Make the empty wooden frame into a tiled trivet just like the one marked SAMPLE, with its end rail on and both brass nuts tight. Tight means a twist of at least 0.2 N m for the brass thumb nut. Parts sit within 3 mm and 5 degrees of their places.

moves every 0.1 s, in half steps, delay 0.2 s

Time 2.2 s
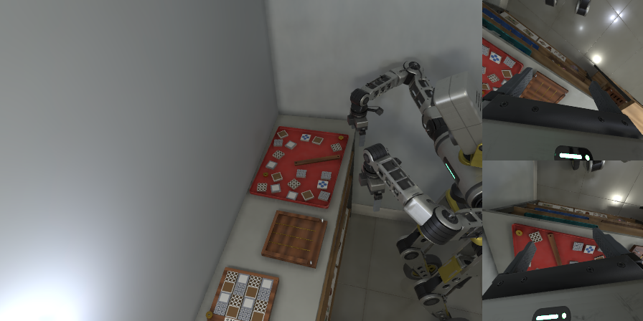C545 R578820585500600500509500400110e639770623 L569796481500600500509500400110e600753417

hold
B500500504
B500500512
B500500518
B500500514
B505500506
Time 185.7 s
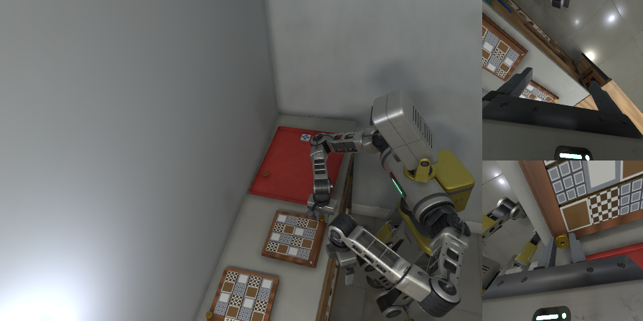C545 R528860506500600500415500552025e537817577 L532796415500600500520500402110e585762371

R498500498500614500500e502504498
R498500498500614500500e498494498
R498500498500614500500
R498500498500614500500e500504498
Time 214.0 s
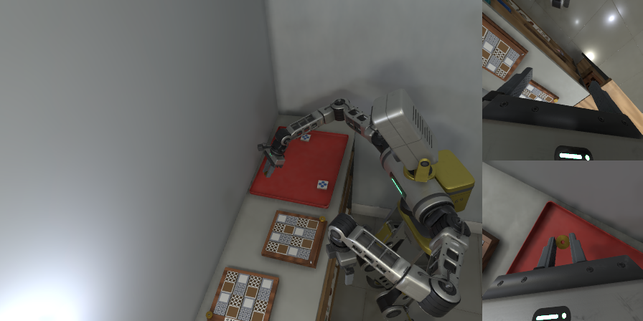C545 R471851569455587479457500590026e563796608 L532796415500600500520500402110e585762371

R533496386498436498500
R535496388500434498500
R535496390500434500500
R534494390500436500500
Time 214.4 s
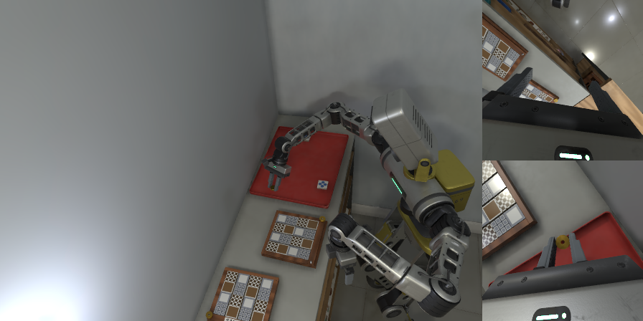C545 R478851545470587460421500561026e558798605 L532796415500600500520500402110e585762371

R534496390500436500500
R534496392500436500500
R536496394500436500500
R536496394500436500500
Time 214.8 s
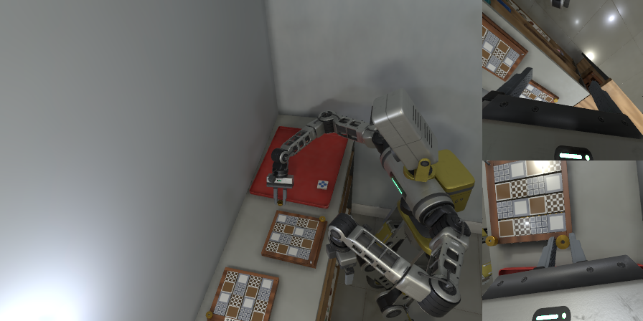C545 R485850524489587451403500523026e547802596 L532796415500600500520500402110e585762371

R534496394500436500500e441506419
R534496394500436500500
R533496397500436500500
R535496398500436500500
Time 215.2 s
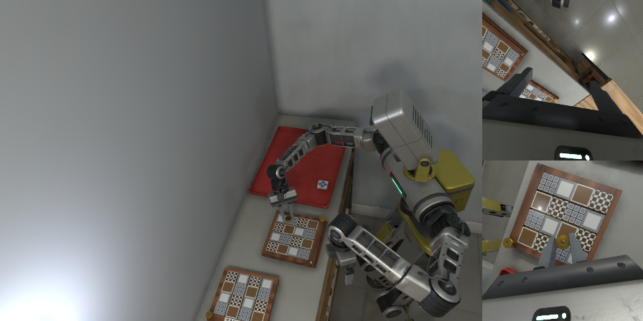C545 R493849499515587453405500470026e535805581 L532796415500600500520500402110e585762371

R533496399500436500500
R533496399500436500500
R532496401498436502500
R529496408498440502500
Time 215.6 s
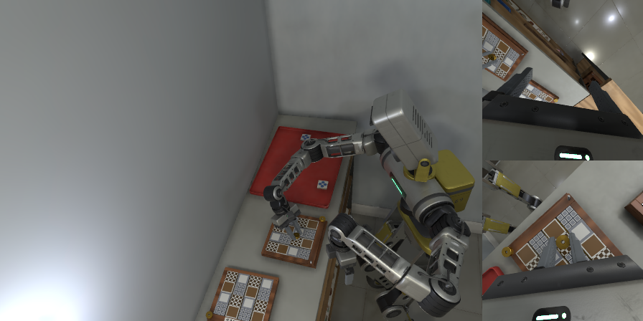C545 R500848477536587465429501429026e525805557 L532796415500600500520500402110e585762371

R523498427500454500500
R516498450500468500500
R507500476500484502500
hold
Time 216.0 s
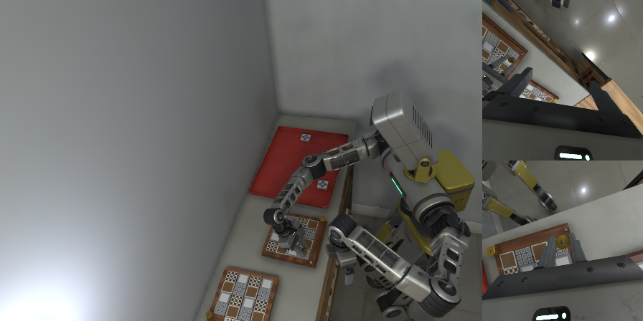C545 R506848460546587481462500408026e524802530 L532796415500600500520500402110e585762371

hold
hold
hold
R515514495
R527526490500498498500
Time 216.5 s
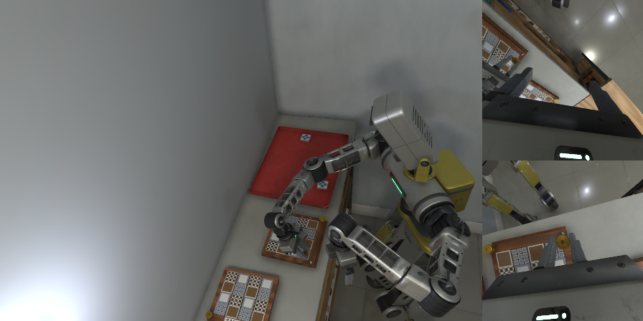C545 R506848458546587483466500406026e524801525 L532796415500600500520500402110e585762371

R525534493
R515532495500500500500
R506526499
R502520500
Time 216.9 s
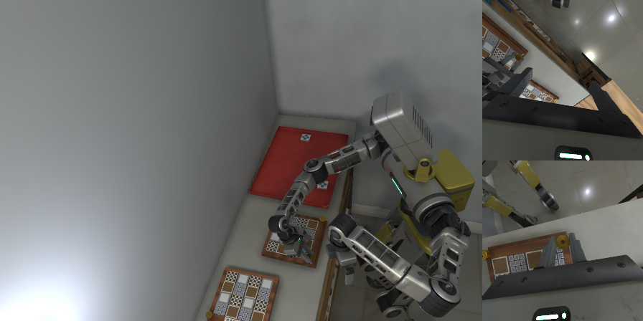C545 R510851457547587483467500406026e525804525 L532796415500600500520500402110e585762371

R500520500
R500520500
R500512500
hold
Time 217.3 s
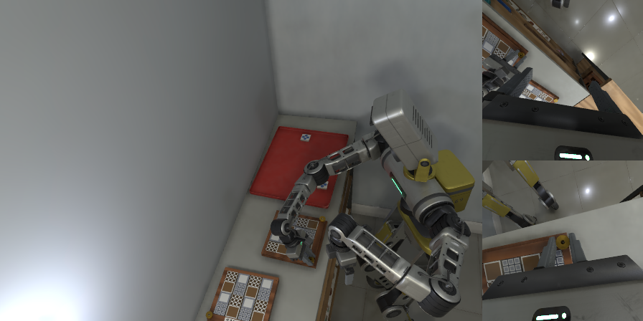C545 R511857456547587483467500406026e525806525 L532796415500600500520500402110e585762371

hold
R500500500
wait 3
R500500500500500500510
hold
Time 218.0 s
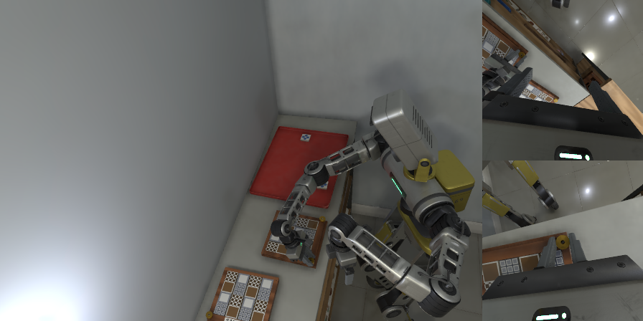C545 R511858456547587483466500406026e526807526 L532796415500600500520500402110e585762371

hold
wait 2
R500502500501500506500
R498506498505500515500
R498506500509500525500
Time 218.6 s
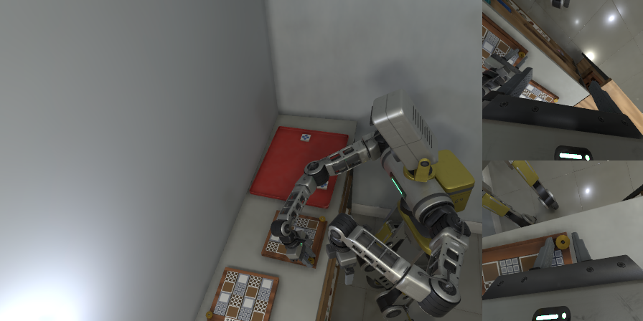C545 R511858456547587483466500406036e526807526 L532796415500600500520500402110e585762371

R498504500511500530500
R496504501511500532500
R496504501512500534500
R496502501512500534500
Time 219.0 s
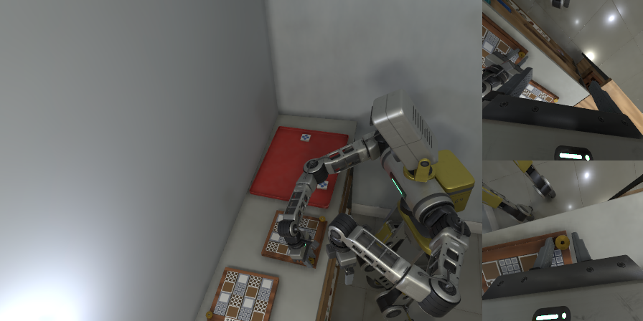C545 R511859456532594489467500406036e525805528 L532796415500600500520500402110e585762371

R496500501511500532500
R498500500509500525500
R498500500506500517500
R498500502504500509500
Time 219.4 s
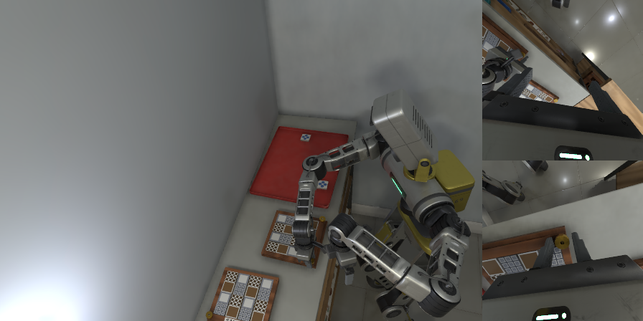C545 R510860457508600497467500406036e524801528 L532796415500600500520500402110e585762371

R498500500
hold
hold
R502500500500500500464
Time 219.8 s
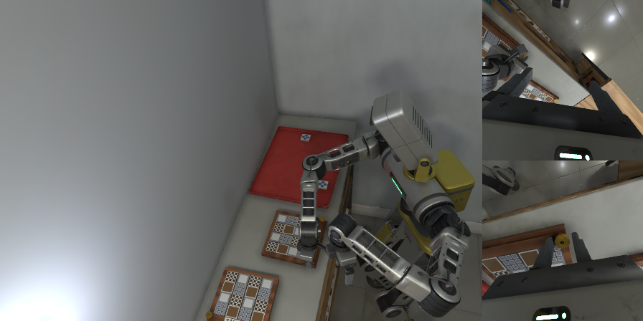C545 R510860457500600500466500406036e524800527 L532796415500600500520500402110e585762371

hold
R500500500
hold
hold
hold
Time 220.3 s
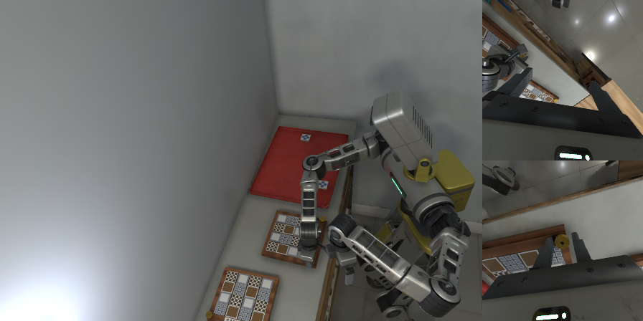C545 R510860457500600500466500406036e524800527 L532796415500600500520500402110e585762371

hold
hold
R500500500500504500500
R500500500500536500500
R500500500500580500500
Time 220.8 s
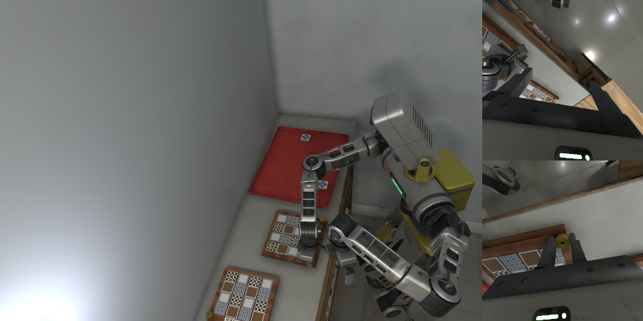C545 R510860457500600500466500406026e524800527 L532796415500600500520500402110e585762371

R500500500500606500500
R500500500500612500500
R500500500500612500500
R500500498500612500500
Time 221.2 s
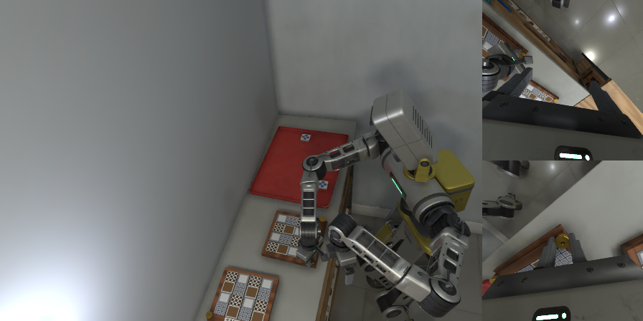C545 R510860457500600500426500432026e524801527 L532796415500600500520500402110e585762371

R500500498500612500500
R500500498500612500500
R500500498500612500500
R500500498500612500500
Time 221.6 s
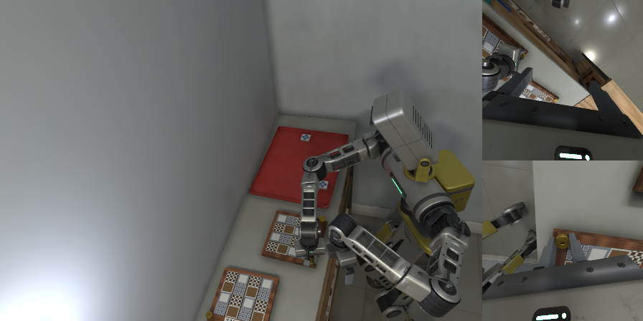C545 R510860457500600500400500508026e524803527 L532796415500600500520500402110e585762371

R500500498500612500500
R500500498500612500500e504516501
R500500500500612502500
R498500500500612502500
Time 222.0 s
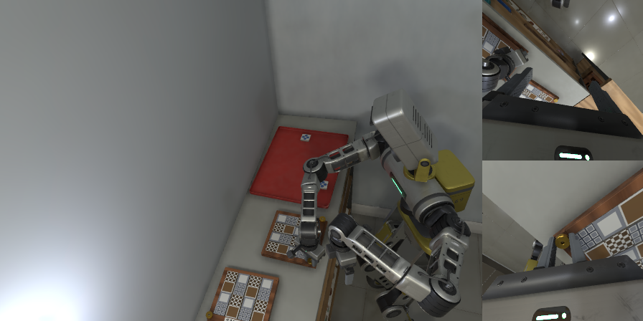C545 R510860457501600500438500578026e525804527 L532796415500600500520500402110e585762371

R498500500500612500500
R498500500500612500500
R498500500500612500500
R498500500500612500500
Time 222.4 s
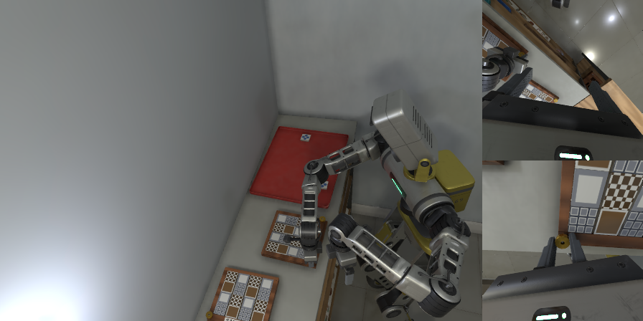C545 R510860457500600500515500599026e525808527 L532796415500600500520500402110e585762371

R498500500500612500500
R500498500500608500510
R500498500500574500508e507516494
R500498500500532500500
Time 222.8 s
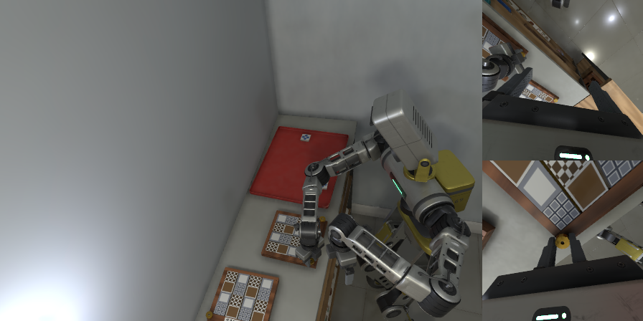C545 R510860457500600500582500557026e526810527 L532796415500600500520500402110e585762371

R500502500
R500502500500498500500
R500500500500462500500
R500500500500420500500
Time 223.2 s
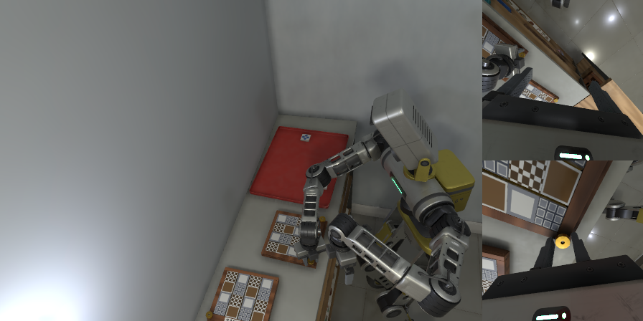C545 R510860457500600500596500526034e527813526 L532796415500600500520500402110e585762371

R500500500500396500500
R500500500500392500500
R500500500500390500500
R500500500500390500500
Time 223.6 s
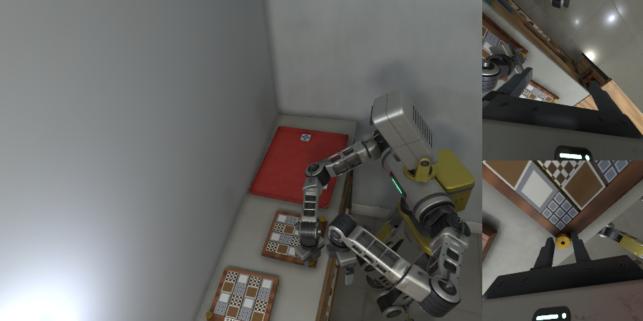C545 R510860457500600500573500568034e526810527 L532796415500600500520500402110e585762371

R500500500500390500500
R500498500500390500500
R500500500500390500500
R500500500500390500500
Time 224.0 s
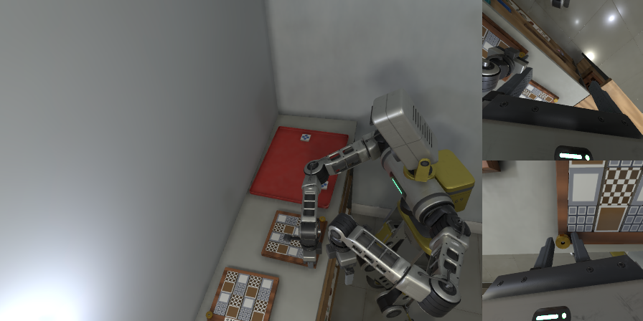C545 R510860457500600500502500600034e525807527 L532796415500600500520500402110e585762371

R500500500500390500500
R500500500500390500500
R500500500500390500500
R500500500500390500500
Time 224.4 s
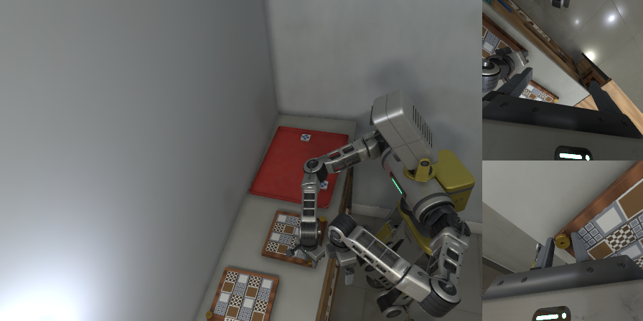C545 R510860457500600500429500571034e525804527 L532796415500600500520500402110e585762371

R500500500500390500500
R500500500500392500500
R500500500500392498500
R500500500500390498500
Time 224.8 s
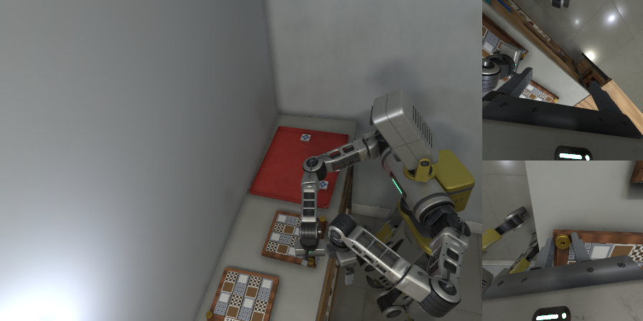C545 R510860457500600500400500508034e524802527 L532796415500600500520500402110e585762371

R500500500500390500500
R500500500500390500500
R500500500500390500500
R500500500500390500500
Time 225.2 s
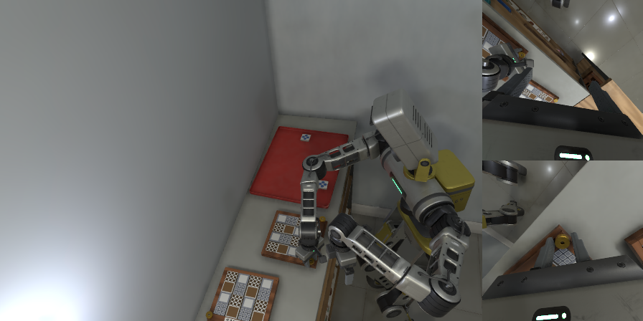C545 R510860457500600500432500427034e524800527 L532796415500600500520500402110e585762371

R500500500500390500500
R500500500500390500500
R500500500500390500500
R500500500500394500500
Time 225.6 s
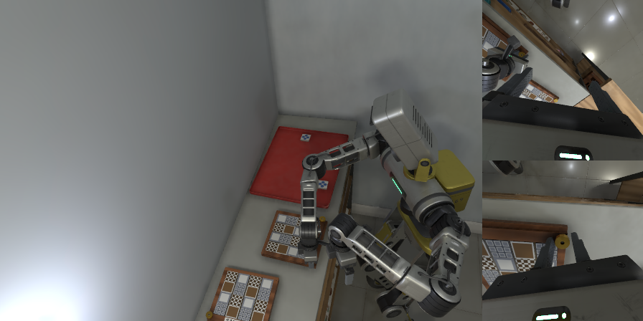C545 R510860457500600500496500400034e523798527 L532796415500600500520500402110e585762371

R498498500500426500500
R498500500500468500500
R500500500
hold
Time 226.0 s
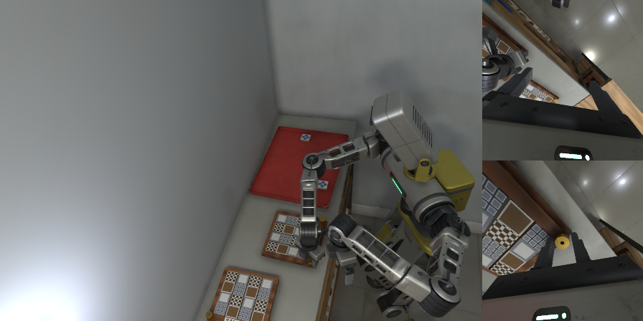C545 R510860457500600500569500428034e523797527 L532796415500600500520500402110e585762371

hold
hold
R500500500500500500467
hold
hold
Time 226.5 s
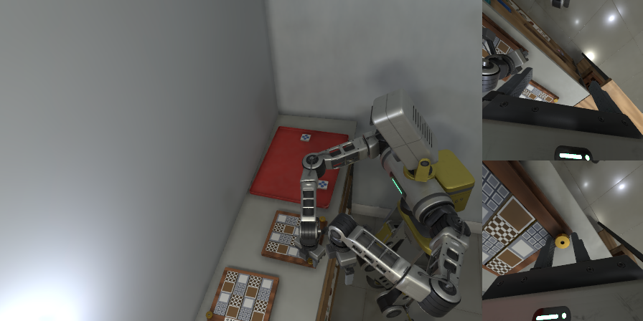C545 R510860457500600500571500430034e523797527 L532796415500600500520500402110e585762371

hold
R500500500500518500500
R500500500500558500500e500508502
R500500500500592500500
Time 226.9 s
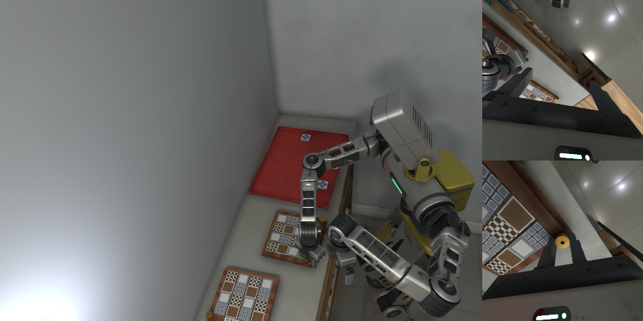C545 R510860457500600500571500429026e523797527 L532796415500600500520500402110e585762371

R500500500500606500500
R500500500500608500500
R500500500500610500500
R500500500500610500500
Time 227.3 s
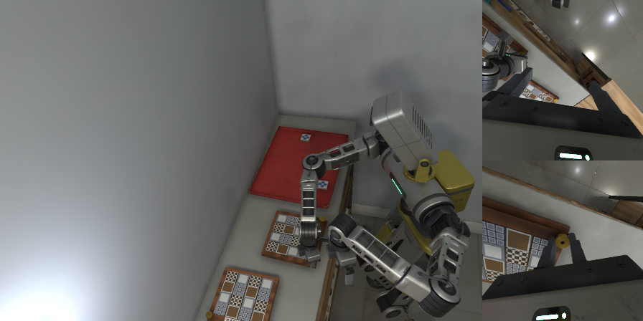C545 R510860457500600500513500401026e523798527 L532796415500600500520500402110e585763371

R500500500500610500500
R500500500500610500500
R500500500500608500500
R500500498500608500500e504514499
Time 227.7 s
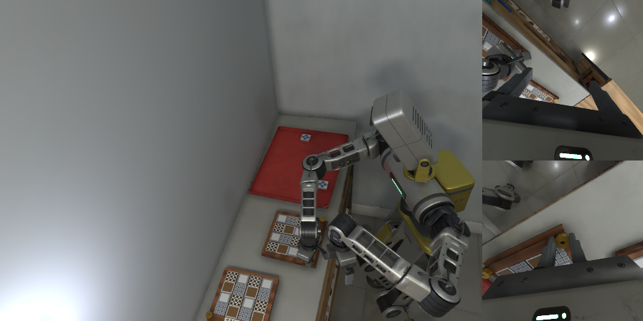C545 R510860457500600500437500422026e523800527 L532796415500600500520500402110e585763371

R500500498500610500500
R500500498500610500500
R500500498500610500500
R500500498500608500500
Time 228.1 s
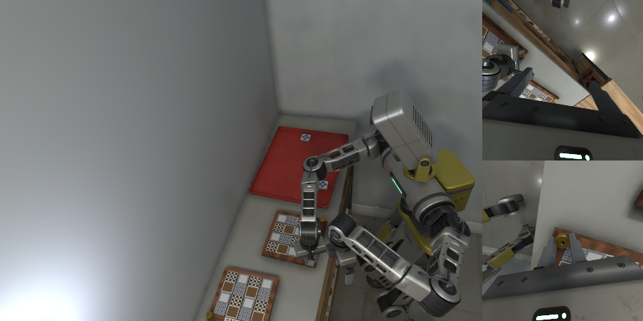C545 R510860457500600500400500491026e524802527 L532796415500600500520500402110e585762371

R500500498500608500500
R500500498500610500500
R498500498500610500500
R498500498500610500500
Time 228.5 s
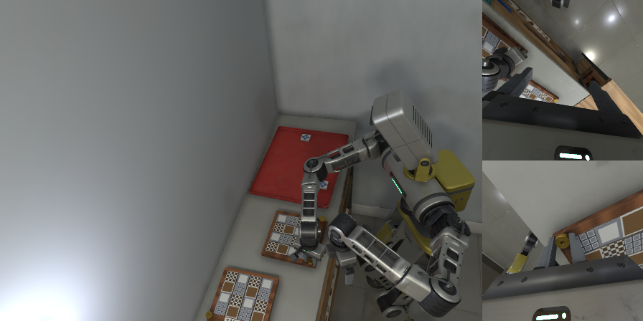C545 R510860457500600500424500565026e524804527 L532796415500600500520500402110e585762371

R498500498500610502500
R498500498500608502500
R498500500500608500500
R498500500500610500500
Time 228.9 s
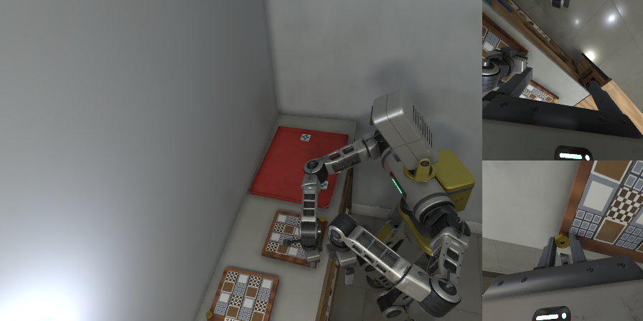C545 R510860457500600500494500600026e525806527 L532796415500600500520500402110e585762371

R498500500500610500500e505520497
R498500500500610500500
R498498500500610500500
R498498500500592500510
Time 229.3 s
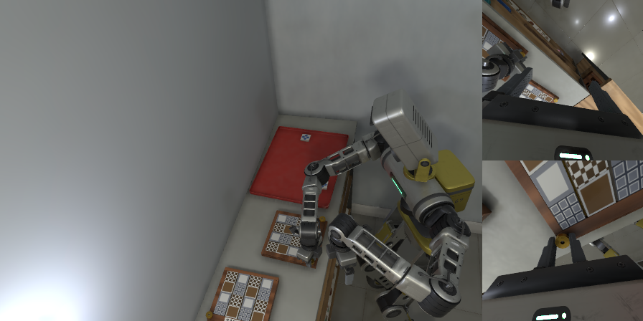C545 R510860457500600500559500581026e526809527 L532796415500600500520500402110e585762371

R498498500502552500509
R500500500
hold
R500500500500482500500
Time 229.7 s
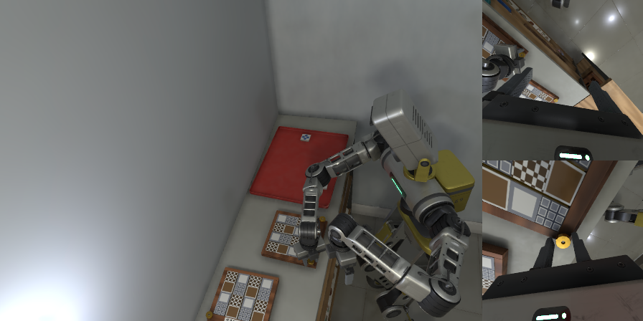C545 R510860457500600500595500530035e527812527 L532796415500600500520500402110e585762371

R500500502500442500500
R500500502500406500500
R500500500500392500500
R500500498498390500500
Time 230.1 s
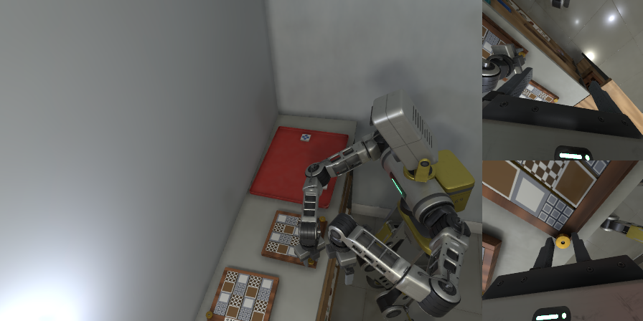C545 R510860457500600500584500555035e527811527 L532796415500600500520500402110e585762371

R500500500500390500500
R500500500500390500500
R500500500500390500500
R500500500500390500500
